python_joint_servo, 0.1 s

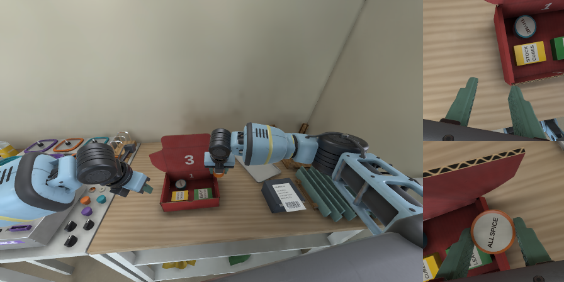R joints 89 29 -90 99 64 -85 84, 499 -125 973, 27 -7 -96, -22 -98 1, 50. L joints 82 47 -76 121 66 -83 44, 435 160 1020, 30 -16 -94, -47 -88 0, 40. Torso joints 511. Base. Camera 106 -17 1449, 78 -15 -61, -19 -98 0
right.servo_j([1.547, 0.513, -1.570, 1.730, 1.117, -1.481, 1.460])
right.gripper.move(0.050)
left.servo_j([1.427, 0.816, -1.332, 2.109, 1.157, -1.441, 0.770])
left.gripper.move(0.040)
torso.move(0.511)
base.move(0.000, 0.000, 0.000)

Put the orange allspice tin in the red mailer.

right.servo_j([1.550, 0.352, -1.576, 1.578, 1.123, -1.443, 1.372])
right.gripper.move(0.047)
left.servo_j([1.427, 0.817, -1.331, 2.111, 1.157, -1.441, 0.771])
